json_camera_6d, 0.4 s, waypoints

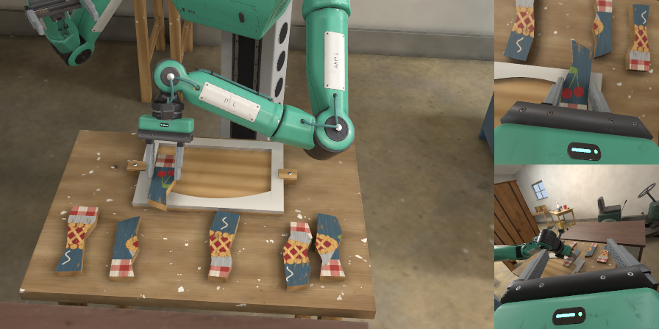R -388 -310 1425, 49 64 -60, -87 33 -36, 110. L -179 19 1415, -8 98 17, -99 -9 5, 47. Camera 1016, 4 -76 -65
{"right": {"position": [-0.388, -0.310, 1.425], "rotation": [0.034, -0.698, -0.715, -0.871, 0.330, -0.363], "gripper": 0.110}, "left": {"position": [-0.179, 0.019, 1.415], "rotation": [-0.067, 0.164, -0.984, -0.995, -0.087, 0.053], "gripper": 0.047}}

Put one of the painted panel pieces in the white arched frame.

{"right": {"position": [-0.388, -0.310, 1.425], "rotation": [0.035, -0.699, -0.715, -0.872, 0.329, -0.364], "gripper": 0.110}, "left": {"position": [-0.188, -0.026, 1.493], "rotation": [-0.048, 0.174, -0.984, -0.997, -0.075, 0.036], "gripper": 0.037}}
